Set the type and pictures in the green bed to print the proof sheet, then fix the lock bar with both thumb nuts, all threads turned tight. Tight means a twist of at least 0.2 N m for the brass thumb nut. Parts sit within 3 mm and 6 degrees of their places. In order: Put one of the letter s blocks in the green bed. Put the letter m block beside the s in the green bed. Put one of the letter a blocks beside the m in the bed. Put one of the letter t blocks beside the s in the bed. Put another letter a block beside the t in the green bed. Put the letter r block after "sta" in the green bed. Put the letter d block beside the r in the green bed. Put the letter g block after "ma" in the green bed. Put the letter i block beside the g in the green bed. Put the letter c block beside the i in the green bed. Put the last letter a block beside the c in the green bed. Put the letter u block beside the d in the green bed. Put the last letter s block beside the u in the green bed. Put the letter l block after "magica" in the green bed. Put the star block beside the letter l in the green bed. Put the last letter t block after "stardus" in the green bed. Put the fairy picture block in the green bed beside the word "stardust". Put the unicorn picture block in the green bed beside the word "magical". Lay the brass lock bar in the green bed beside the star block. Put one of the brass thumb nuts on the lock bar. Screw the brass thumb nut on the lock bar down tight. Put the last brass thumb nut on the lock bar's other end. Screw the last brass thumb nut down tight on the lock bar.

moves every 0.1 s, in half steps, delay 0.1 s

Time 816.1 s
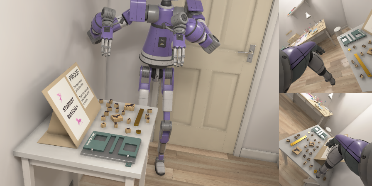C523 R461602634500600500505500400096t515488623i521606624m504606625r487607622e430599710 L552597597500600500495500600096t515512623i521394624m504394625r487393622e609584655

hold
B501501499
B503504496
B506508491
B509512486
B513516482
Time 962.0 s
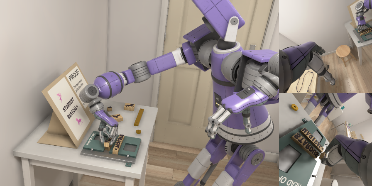C523 R478666501494593463599500484010t515530624i515564625m507545563r490543556e508606567 L572591417500600500599500517096t515512623i521394624m504394625r487393622e667566422

R499528497
R501532498500498500500
R500524500
R499518502
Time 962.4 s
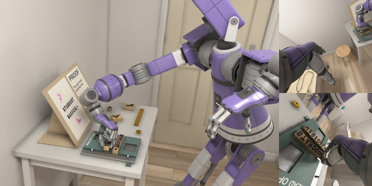C523 R478671501494593463599500485010t515530624i515564625m507545563r490543556e508608565 L572591417500600500599500517096t515512623i521394624m504394625r487393622e667566422

R499512502
R501506503
R501504503
hold
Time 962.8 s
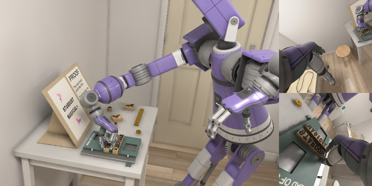C523 R478673501494593463599500485010t515530624i515564625m507545563r490543556e509609564 L572591417500600500599500517096t515512623i521394624m504394625r487393622e667566422

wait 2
Rt500509498i501491498
R499502502t500503499i500497499
R497500501t500499500i500501500
Ri500501500
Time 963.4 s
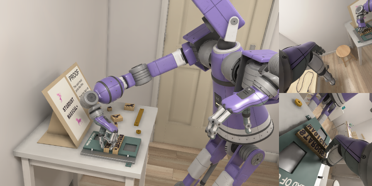C523 R478673501494593463599500485010t515529624i515564625m507545563r490543556e509609564 L572591417500600500599500517096t515512623i521394624m504394625r487393622e667566422

R500496500t500498500i500502500
R500490500
R500482500e495488511
R500476504500502500500t500498500i500502500m500499503r500499502
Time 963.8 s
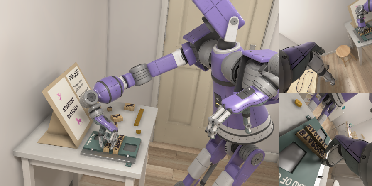C523 R478672501494593463599500485013t515527624i515566625m507545563r490543556e509609565 L572591417500600500599500517096t515512623i521394624m504394625r487393622e667566422

R500478522503508499500t500492500i500508500m500499507r500499505
R503484548505518498500t500487500i500513500m500498507r500499505
R505486585511530496500t500486500i500514500m499500506r500499505
R507486613514538494500m499500505r500499505
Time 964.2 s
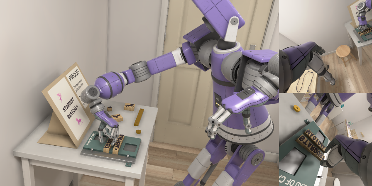C523 R478668506492594466598500479023t515520624i515574625m507543569r490542560e508607573 L572591417500600500599500517096t515512623i521394624m504394625r487393622e667566422

R507488626517544493500r500499504e530482624
R507494629518546491500r500499503e536476616
R507498631517546488500m500500501r500499502e541474605
R507500626515544487500e543474593
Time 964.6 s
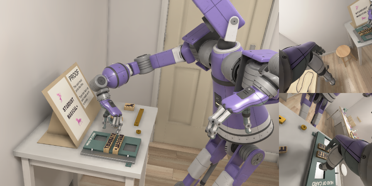C523 R480666532488597480587501450037t515511624i515583625m506543574r490541565e514604598 L572591417500600500599500517096t515512623i521394624m504394625r487393622e667566422

R506500628513544487500e544470582
R504504627513546487500e546468574
R503508620512542486500e540470558
R505514612509538487500
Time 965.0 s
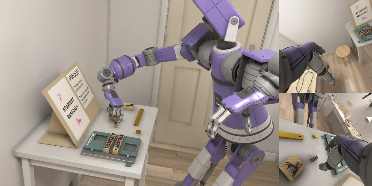C523 R481666558492599493566500425037t515511624i515583625m506543574r490540566e524598616 L572591417500600500599500517096t515512623i521394624m504394625r487393622e667566422

R502510581507528490500
R500510554505520494500
R500506527
hold
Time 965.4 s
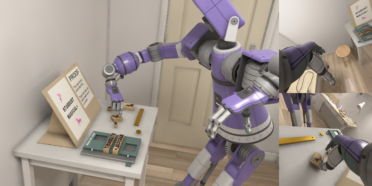C523 R482668577499600500548500412037t515511624i515583625m506543574r490540566e529594623 L573591417500600500599500517096t515512623i521394624m504394625r487393622e667566422

hold
hold
R500518500
R499534502t500502500i500498500
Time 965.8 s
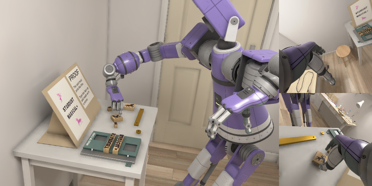C523 R482669578500600500547500412037t515511624i515583625m506543574r490540566e530594623 L572591417500600500599500517096t515512623i521394624m504394625r487393622e667566422

R500538500t500505500i500495500r500500499
R498526499t500502500i500498500r500501500
R500516500t500504500i500495500r499500500
R500508500t500504500i500495500r500500501
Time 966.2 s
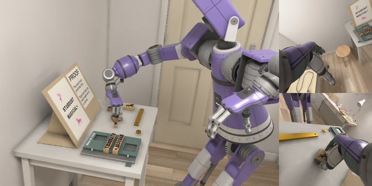C523 R482675578500600500547500412033t515514624i515580625m506543574r490541566e529598621 L572591417500600500599500517096t515512623i521394624m504394625r487393622e667566422

Ri500495500
Rt500504500i500495500
R499500502t500499500i500499500
Rt501504499i501495499r500500499
Rt501510499i501489498m500500497r500500497
R500492500t501515498i501486497
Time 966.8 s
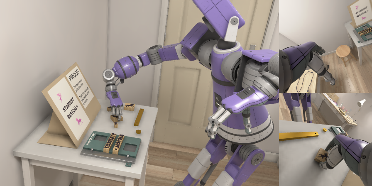C523 R482676578500600500547500412028t515516624i515575625m506543574r490540566e529598621 L572591417500600500599500517096t515512623i521394624m504394625r487393622e667566422

R500482500m500500497r500500497
R500466500t501515498i502485498m500500497r500500497
R500458496500502500500m500500497r500500497
R494460472501510498500i502485497m500500497r500500497
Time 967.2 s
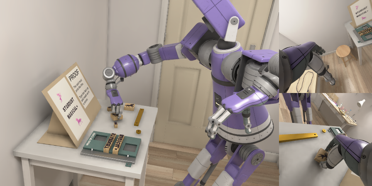C523 R482672578499600500547500412026t515518624i515574625m506543570r490540562e530596622 L572591417500600500599500517096t515512623i521394624m504394625r487393622e667566422

R486464444499520497500m500500497r500500497
R477468406498530499500
R470472380500538500500i501486497m500500497r500501497e475506474
R468480370500542500500e467510463
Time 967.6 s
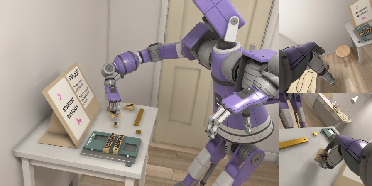C523 R479665567500600500535500406026t515518624i516573625m506543567r490540559e528595621 L572591417500600500599500517096t515512623i521394624m504394625r487393622e667566422

R466488367499546502500
R465500364499546502500m500501498r500501499
R467510368499544502500
R475516394499536502500
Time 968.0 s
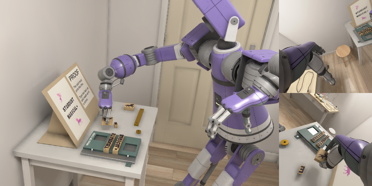C523 R472662540500600501505501400026t515518624i515573625m506544564r490542557e521599612 L572591417500600500599500517096t515512623i521394624m504394625r487393622e667566421

R483518431499524502500
R490514466499512502500
hold
hold
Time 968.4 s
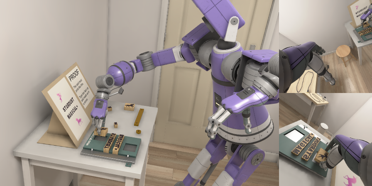C523 R468665524500600500486500401026t515518624i515573625m506544563r490542556e516603602 L572591417500600500599500517096t515512623i521394624m504394625r487393622e667566421

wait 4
R499500502
hold
hold
hold
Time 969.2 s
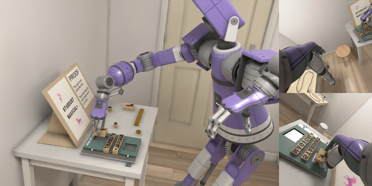C523 R468665524500600500486500401026t515518624i515573625m506544563r490542556e516603602 L572591417500600500599500517096t515512623i521394624m504394625r487393622e667566422

R500514500
R501526498
R501528498
R501524498
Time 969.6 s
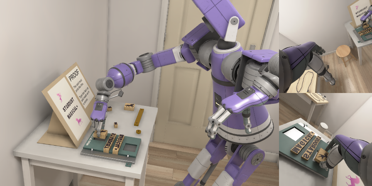C523 R468669524500600500486500401026t515518624i515573625m506544563r490542556e517605602 L572591417500600500599500517096t515512623i521394624m504394625r487393622e667566422

R500520500
R500516500
R500508500
hold
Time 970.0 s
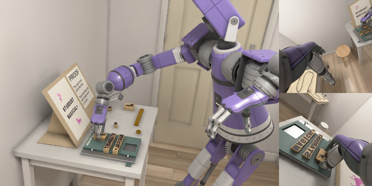C523 R468673524500600500486500401026t515518624i515573625m506544563r490542556e517606600 L572591417500600500599500517096t515512623i521394624m504394625r487393622e667566422

hold
R500502500t500512498i501490498r500501500
R499502502t500504500i500497500
R501502503t500499500i500501500r500499500
R500500504t500498500i500501500r500499500
R501496503t500498500i500501500
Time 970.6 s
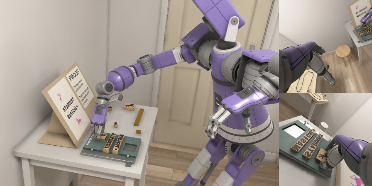C523 R468673524500600500486500401028t515517625i515575626m506544563r490543556e517607600 L573591417500600500599500517096t515512623i521394624m504394625r487393622e667566422

R501492503t500497500i500501500
R500482500t500495500i500505500m500500502r500500502
R501476503500504500500t500498500i500503500m500499504r500499504e496482512
R507478521500518500500t500495500i500507500m500500506r500499505
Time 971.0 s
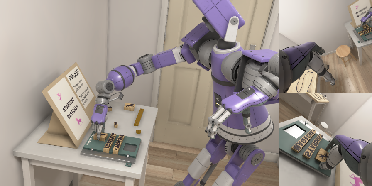C523 R468671524500600500486500401032t515514625i515578626m506544563r490542556e517606601 L572591417500600500599500517096t515512623i521394624m504394625r487393622e667566422

R514486549500538500500t500491500i500510500m500500506r500499506
R528490583501560498500t500492500m500500506r500499505
R536488607498578499500i500505500m500500505r500500504e577474601
R541490623498584499500e591470601
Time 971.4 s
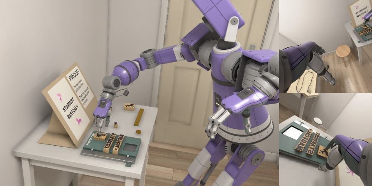C523 R471668534500600501461501408045t515506625i515588626m506544571r490540563e522600613 L572591417500600500599500517096t515512623i521394624m504394625r487393622e667566422

R542492630500584500500e586452587
R541494628500578500500r500500501e570428571
R540498627500572500500
R540500627500562500500
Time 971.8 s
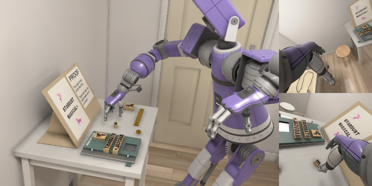C523 R480666561500600500416500445048t515504625i515590626m506544574r490541566e540590632 L573591417500600500599500517096t515512623i521394624m504394625r487393622e667566422

R541500630500558500500
R542502630500552500500
R542506630500546500500
R539508620498536499500
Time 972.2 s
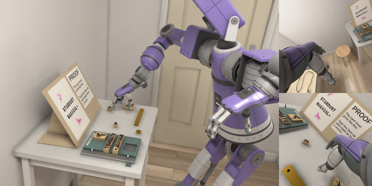C523 R488666588500600500401500484048t515504625i515590626m506544574r490541566e547569638 L572591417500600500599500517096t515512623i521394624m504394625r487393622e667566422

R535512614498528499500
R526512587501520498500
R518510558501512498500
R509504531
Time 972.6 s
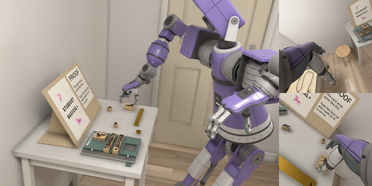C523 R496668610500600500400500505048t515504625i515590626m506544574r490541566e551558638 L573591417500600500599500517096t515512623i521394624m504394625r487393622e667566422

R504502511500502500500
hold
hold
hold
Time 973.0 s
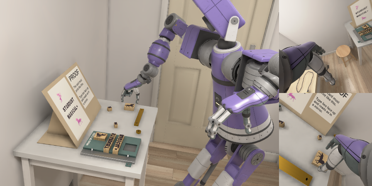C523 R497668614500600500400500507048t515504625i515590626m506544574r490541566e552557638 L572591417500600500599500517096t515512623i521394624m504394625r487393622e667566422

hold
R503518504
R503534508t500502500i500499500
R502536505
R501526503t501506500i501494500m500500499r500500498
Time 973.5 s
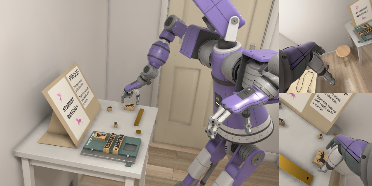C523 R497672615500600500400500507047t515504625i515590626m506544574r490541566e551560639 L573591417500600500599500517096t515512623i521394624m504394625r487393622e667566422

R500516500t500503500i500497500m500500501r500499500
R500508500t500504500i500496500
Rt500503500i500496500r500500501
Rt500503500
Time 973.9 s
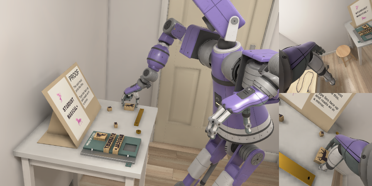C523 R497676615500600499400500507041t515509625i515585626m506544574r490540566e551564639 L572591417500600500599500517096t515512623i521394624m504394625r487393622e667566422

Rt500503500i500496500
Rt500503500i500500499
Rt500499500i500499500
R500492500t500505500i500494500m500500498r500500499
